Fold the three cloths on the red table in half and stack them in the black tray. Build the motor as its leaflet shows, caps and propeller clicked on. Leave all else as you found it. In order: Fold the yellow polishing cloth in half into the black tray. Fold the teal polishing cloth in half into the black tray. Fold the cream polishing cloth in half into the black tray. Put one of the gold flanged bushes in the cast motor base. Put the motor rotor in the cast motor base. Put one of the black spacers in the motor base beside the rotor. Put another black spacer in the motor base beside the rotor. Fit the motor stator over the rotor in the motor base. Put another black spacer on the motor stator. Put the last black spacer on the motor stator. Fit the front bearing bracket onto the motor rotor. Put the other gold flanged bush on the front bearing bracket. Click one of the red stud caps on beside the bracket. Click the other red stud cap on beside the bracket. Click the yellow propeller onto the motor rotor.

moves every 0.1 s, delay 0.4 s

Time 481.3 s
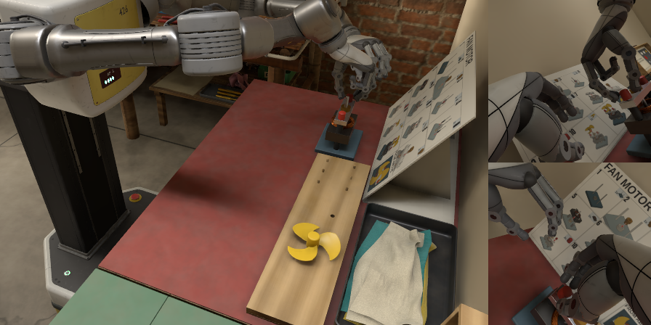C539 R563640488500600500600500499023t515531634i526570636m507570635r489544571e481577419 L581642512519569430467572561040t514477634i525421636m507421635r489420632e496627617

R506494499
R510497499
R511499500
R508501500
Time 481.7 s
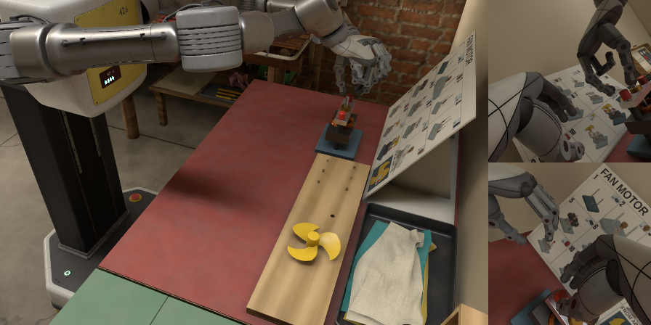C539 R564636488500600500600500499023t515531634i526570636m507570635r489544571e481575419 L581642512519569430467572561040t514477634i525421636m507421635r489420632e496627617

R503502499
R500501499
hold
hold
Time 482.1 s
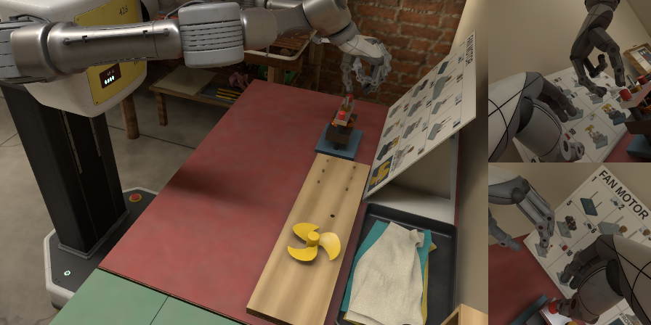C539 R568636489500600500600500499023t515531634i526570636m507570635r489544571e482575422 L581642512519569430467572561040t514477634i525421636m507421635r489420632e496627617

R499500500
R499502499
R499502499
R499503499
R499504499
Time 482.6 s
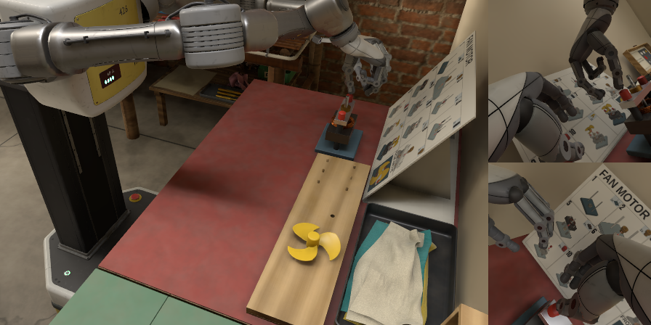C539 R569636488500600500600500499023t515531634i526570636m507570635r489544571e482575423 L581642512519569430467572561040t514477634i525421636m507421635r489420632e496627617

R499505499t500501500
hold
hold
hold
